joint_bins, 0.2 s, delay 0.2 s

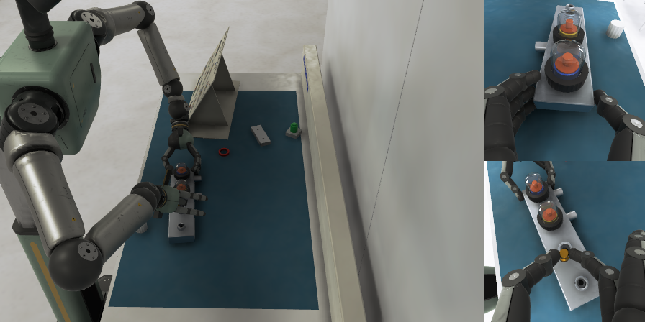R joints 61 61 -103 135 -22 -22 149, 342 -49 1014, 19 66 -73, 96 -27 0, 9, tips 0 -14 145, 23 89 140, 0 12 147, -23 92 138. L joints 53 72 -113 110 -4 24 121, 329 171 935, 11 -86 -50, -99 -12 -1, 76, tips 0 48 145, 23 -39 147, 0 -46 146, -23 -46 147. Torso joints 906. Base. Camera 583 -1103 2095, -3 75 -66, 100 2 -1

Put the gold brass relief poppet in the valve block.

126 122 129 124 129 126 128 0 128 128 128 128 128 128 128 128 128 128 128 128 128 128 128 128 128 128 128 123 128 128 128 128 128 128 128 128 128 128 128 128 128 128 128 128
